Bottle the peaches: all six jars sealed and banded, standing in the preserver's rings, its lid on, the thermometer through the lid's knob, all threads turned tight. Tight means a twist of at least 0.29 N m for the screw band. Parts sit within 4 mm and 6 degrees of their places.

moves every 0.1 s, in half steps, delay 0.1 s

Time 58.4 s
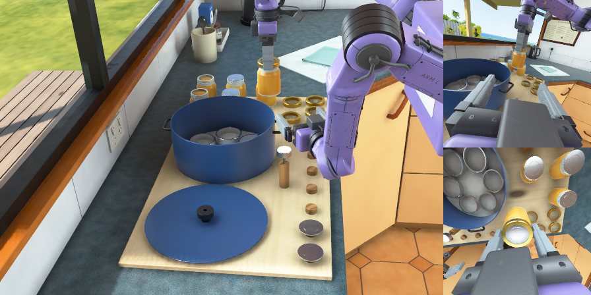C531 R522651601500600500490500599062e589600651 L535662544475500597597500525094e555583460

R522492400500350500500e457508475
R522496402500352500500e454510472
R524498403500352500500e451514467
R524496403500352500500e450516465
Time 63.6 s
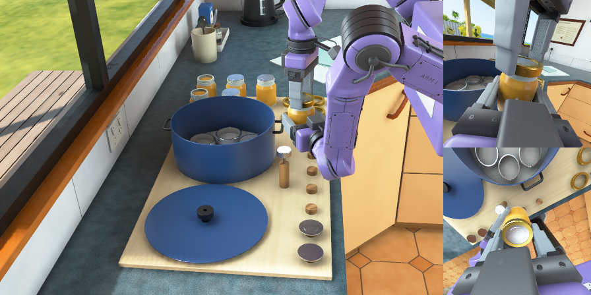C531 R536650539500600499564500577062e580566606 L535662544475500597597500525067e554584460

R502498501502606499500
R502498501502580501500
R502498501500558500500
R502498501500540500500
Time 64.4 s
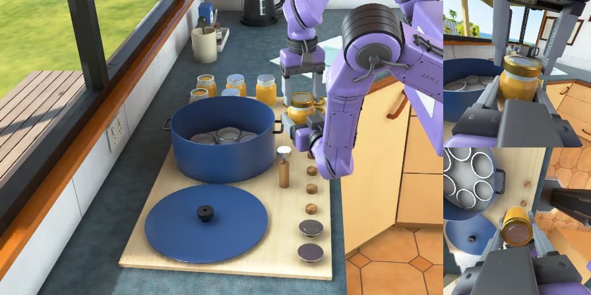C531 R537650539500600499599500517061e586561598 L535662544477500597597500523067e554583461

R502498501
L498498499500496500527
hold
hold
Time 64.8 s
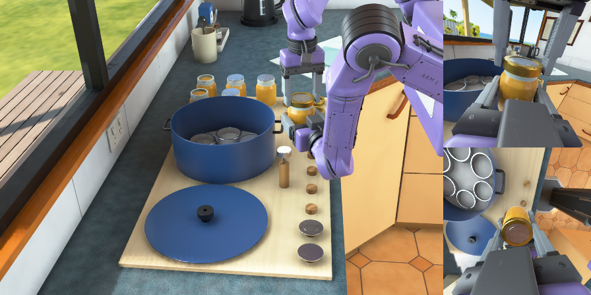C531 R537651539501600499599499516061e586561598 L535662544476500597597500524086e554583461

hold
hold
hold
R499496504e498502508
R498498516e498502516
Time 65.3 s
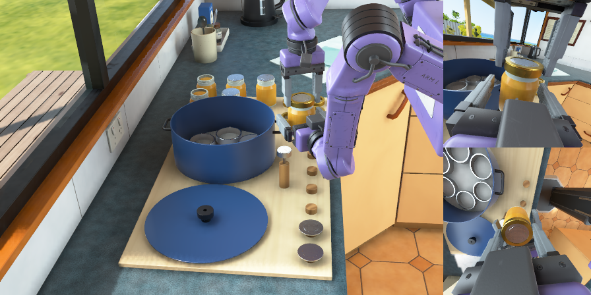C531 R537651539501600500599499515061e586561598 L535662544475500597597500525093e555583460

R494498529500494500500e498504529
R489498547500466500500e494514550
R483496560499430502500e484526570
R478496564500392500500e475544588
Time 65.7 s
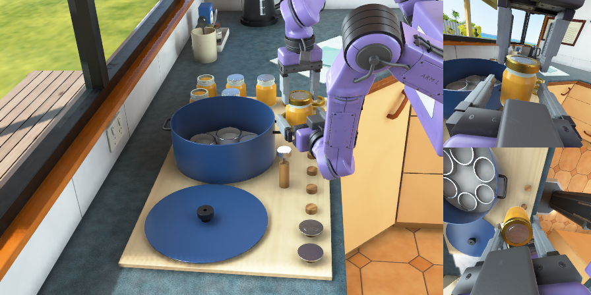C531 R535651544501600500597499523061e585561601 L535662544475500597597500525093e554583460

R471496565500368500500e467556595
R466498561500354500500e464568590
R460498559500348500500e464572583
R457498556500346500500e467574572
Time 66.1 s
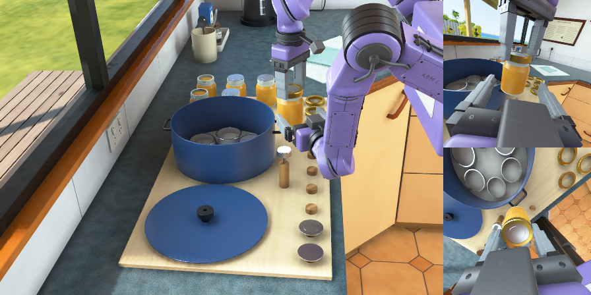C531 R530651555500600500549500587061e579572619 L535662544475500597597500525093e555583460

R454498553500346500500e470576562
R450498550500346500500e473574553
R449498548500346500500e473572542
R449498548500346500500e476570535
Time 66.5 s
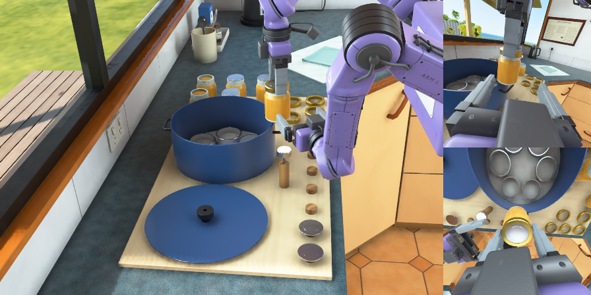C531 R522651564500600500467500594061e574584628 L535662544475500597597500525093e555583460

R447498547500346500500e479568529
R447498547500346500500e480568526
R449496546500346500500
R452498545499352502500
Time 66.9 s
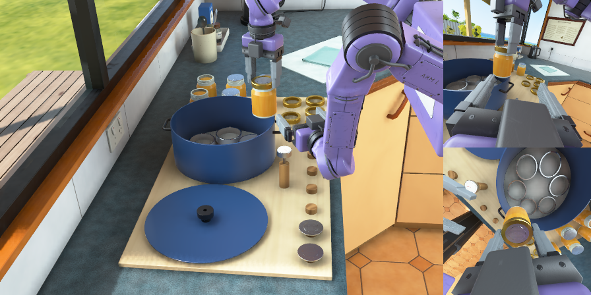C531 R514651571501600500407500537061e571595632 L535662544475500597597500525093e555583460

R455498541499364502500
R464498531499392502500e490542507
R475496522500424500500
R487496511500456500500
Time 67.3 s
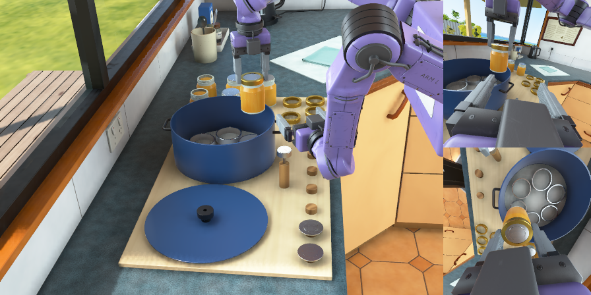C531 R507651577500600500404500473061e569602634 L535662544475500597597500525093e555583460

R495496505
hold
hold
hold
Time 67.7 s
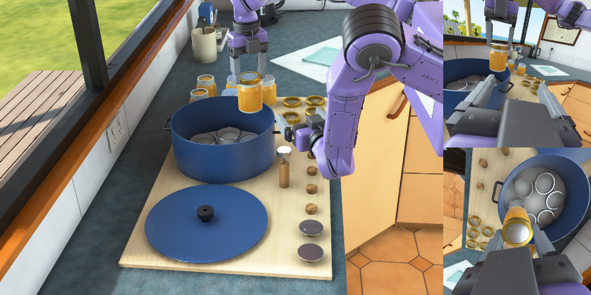C531 R506651578500600500407500464061e569603634 L535662544475500597597500525093e555583460

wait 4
R502496499
hold
R502496499
hold
hold
R500508500
R500524500
R499554502
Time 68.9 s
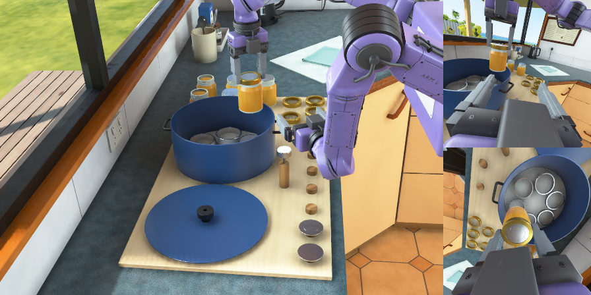C531 R506652578500600500407500464061e569603634 L535662544475500597597500525093e555583460

R499580502
R501602502e495552511
R501608502
R502598501
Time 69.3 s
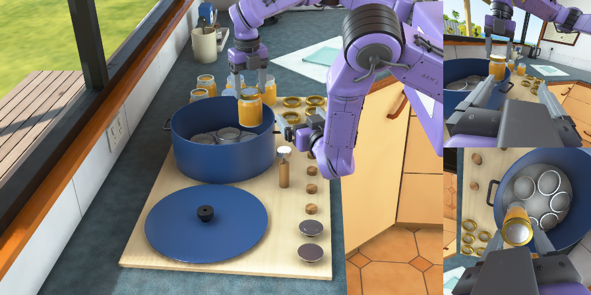C531 R506666578500600500407500464061e568610635 L535662544475500597597500525093e555583460

R502580499
R502558499
R502544499
R502534499
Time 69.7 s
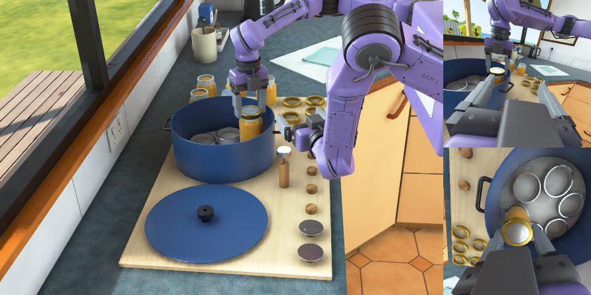C531 R506677578500600500407500464061e567615635 L535662544475500597597500525093e555583460

R502528501
R502518501
R500508500e498514499
Re501510502
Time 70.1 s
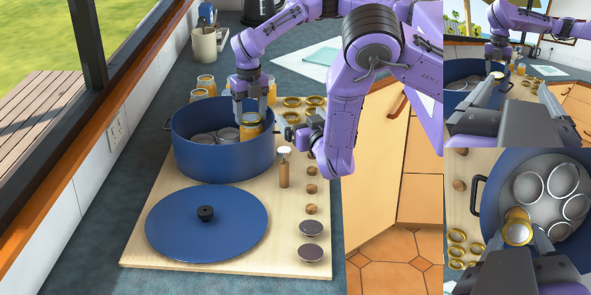C531 R506682578500600500407500464061e567617635 L535662544475500597597500525093e555583461

hold
hold
hold
R500498500
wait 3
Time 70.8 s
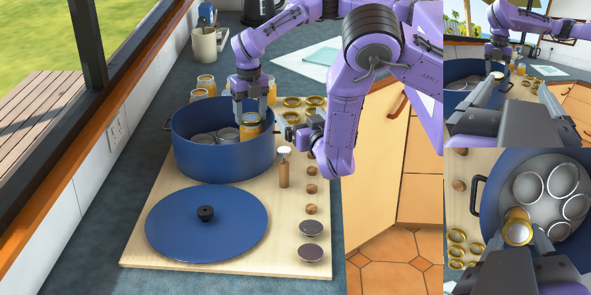C531 R506682578500600500407500464061e567618636 L535662544475500597597500525093e554583461

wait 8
R500500500500500500511
hold
hold
hold
hold
hold
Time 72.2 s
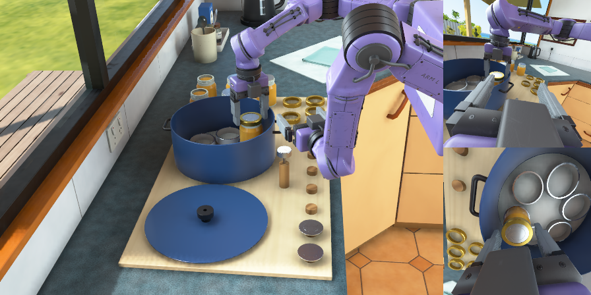C531 R506682578500600500407500464072e567618636 L535662544475500597597500525093e554583461

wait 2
R502486501
R502470501500496500500
R504440501500476500500
R509420505500450500500
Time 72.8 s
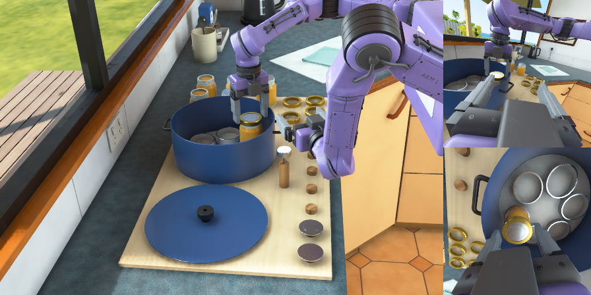C531 R506678578500600500408500462072e567616636 L535662544475500597597500525093e554583461

R531420515500414500500e522488525
R554440530500386500500
R575474542500366500500
R587506552500354500500e568536569
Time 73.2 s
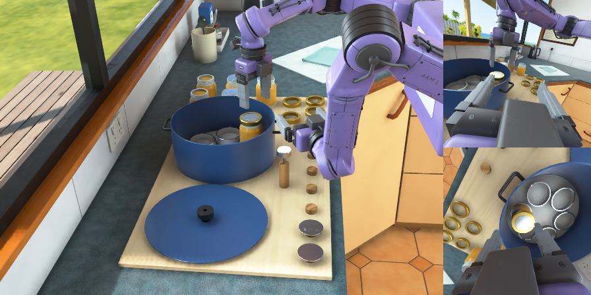C531 R513667582499600500441499420072e572615641 L535662544475500597597500525093e554583460

R593530553500348500500e573548566
R593546553501350498500e579552564 Le500500500
R597558555502370499500e589548561
R603568556502398499500
